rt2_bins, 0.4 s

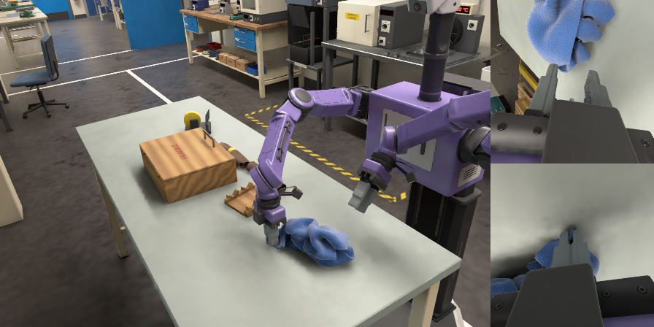R 610 -43 895, 0 5 -100, -1 -100 -5, 4. L 398 75 994, 70 10 -71, -70 -9 -71, 37. Base. Camera 1082 708 1644, -42 -77 -48, -86 51 -8

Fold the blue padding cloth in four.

0 126 128 146 128 123 121 255 127 136 132 128 130 120 155 128 128 128
